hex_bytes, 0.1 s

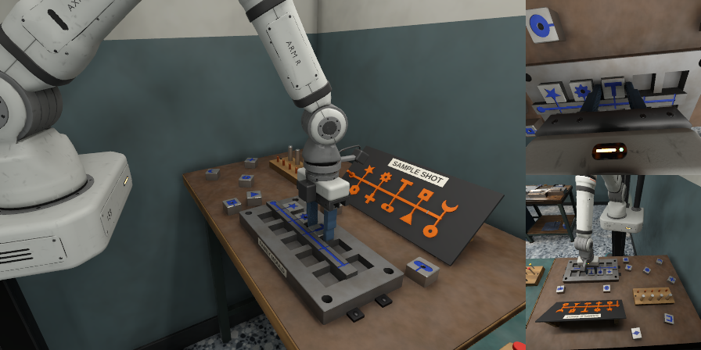R 106 357 537, 1 100 0, 44 0 -90, 45. Base. Camera 400, -2 40 92, 100 4 0

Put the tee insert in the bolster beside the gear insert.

8018017EC800800800812800800800
